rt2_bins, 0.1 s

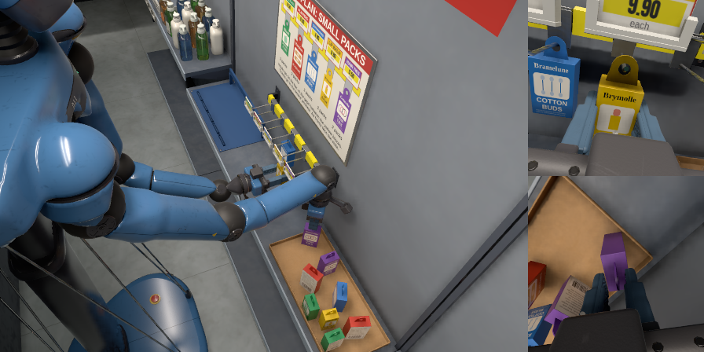R 647 -92 906, 2 -1 -100, 59 81 1, 22. L 617 103 955, 100 1 0, 1 -100 0, 41. Base. Camera 177 -697 1988, 28 59 -76, 93 -38 4

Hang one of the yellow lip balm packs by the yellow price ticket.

0 128 128 125 128 128 128 196 133 128 128 128 128 128 156 128 128 128
